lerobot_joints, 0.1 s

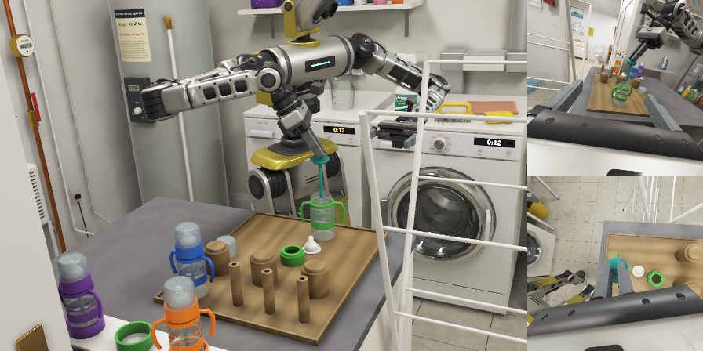R joints 53 85 -43 128 -86 70 0, 391 -269 237, 37 33 -87, 68 -74 1, 11. L joints 41 51 -73 122 0 5 -127, 376 -17 196, 31 -95 -1, -95 -31 0, 110. Torso joints 474. Base. Camera 1315 -1096 655, -76 54 -36, 60 79 -8
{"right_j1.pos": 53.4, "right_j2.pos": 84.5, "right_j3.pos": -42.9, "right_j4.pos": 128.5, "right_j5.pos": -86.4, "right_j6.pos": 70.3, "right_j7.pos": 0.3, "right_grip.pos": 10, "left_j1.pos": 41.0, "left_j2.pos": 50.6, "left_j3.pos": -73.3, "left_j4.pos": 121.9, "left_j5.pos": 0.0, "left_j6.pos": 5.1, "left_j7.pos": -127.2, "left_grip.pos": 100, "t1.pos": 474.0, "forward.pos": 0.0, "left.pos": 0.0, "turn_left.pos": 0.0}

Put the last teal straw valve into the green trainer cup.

{"right_j1.pos": 48.2, "right_j2.pos": 85.1, "right_j3.pos": -46.5, "right_j4.pos": 129.2, "right_j5.pos": -91.6, "right_j6.pos": 63.4, "right_j7.pos": 0.1, "right_grip.pos": 0, "left_j1.pos": 41.0, "left_j2.pos": 50.6, "left_j3.pos": -73.3, "left_j4.pos": 121.8, "left_j5.pos": 0.0, "left_j6.pos": 5.2, "left_j7.pos": -127.2, "left_grip.pos": 100, "t1.pos": 474.0, "forward.pos": 0.0, "left.pos": 0.0, "turn_left.pos": 0.0}
